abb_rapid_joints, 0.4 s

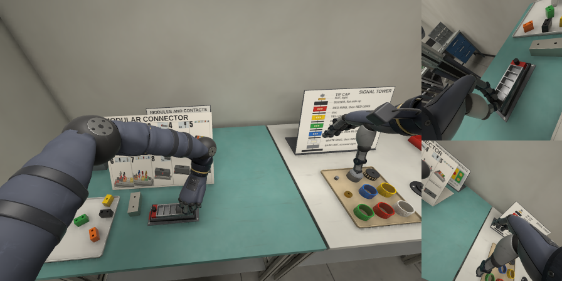R joints 19 123 -17 132 93 -43 42, 408 -365 337, 0 0 -100, 100 0 0, 96, tips 15 -12 123, 21 106 124, 4 106 125, -13 107 122, -28 104 102. L joints 91 -4 -131 65 -51 86 26, 449 33 56, 0 0 -100, 87 -50 0, 4, tips 15 -38 124, 23 -55 124, 6 -59 125, -10 -43 56, -22 -42 51. Torso joints 738. Base. Head -6 43. Camera 133 -9 655, 73 -7 -68, -10 -99 0
T_ROB_R: MoveAbsJ [19.5,123.0,-16.6,132.4,92.8,-42.9,41.6], vmax, fine, tool0;
T_ROB_R: g_MoveTo 96.0;
T_ROB_R: Set_thumb [14.9,-12.0,123.1];
T_ROB_R: Set_index [21.1,105.6,124.2];
T_ROB_R: Set_middle [3.9,106.2,125.3];
T_ROB_R: Set_ring [-12.5,106.7,121.6];
T_ROB_R: Set_little [-28.2,104.4,102.2];
T_ROB_L: MoveAbsJ [90.5,-4.1,-130.7,65.4,-50.5,86.4,25.8], vmax, fine, tool0;
T_ROB_L: g_MoveTo 4.3;
T_ROB_L: Set_thumb [14.9,-37.7,123.7];
T_ROB_L: Set_index [23.1,-55.3,124.0];
T_ROB_L: Set_middle [6.0,-58.8,124.8];
T_ROB_L: Set_ring [-10.0,-43.2,55.8];
T_ROB_L: Set_little [-21.7,-41.5,50.7];
Set_torso [737.6];
Set_base [0.0,0.0,0.0];
Set_head [-5.8,42.9];

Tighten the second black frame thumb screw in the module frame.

T_ROB_R: MoveAbsJ [19.5,123.1,-16.5,132.4,93.0,-42.9,41.4], vmax, fine, tool0;
T_ROB_L: MoveAbsJ [90.6,-3.3,-130.4,65.3,-48.8,85.8,28.6], vmax, fine, tool0;
T_ROB_L: g_MoveTo 9.4;
T_ROB_L: Set_thumb [15.0,-34.5,123.9];
T_ROB_L: Set_index [23.4,-58.2,124.2];
T_ROB_L: Set_middle [6.0,-61.8,125.0];
T_ROB_L: Set_ring [-10.4,-42.8,55.8];
T_ROB_L: Set_little [-21.1,-40.8,51.3];
Set_torso [736.5];
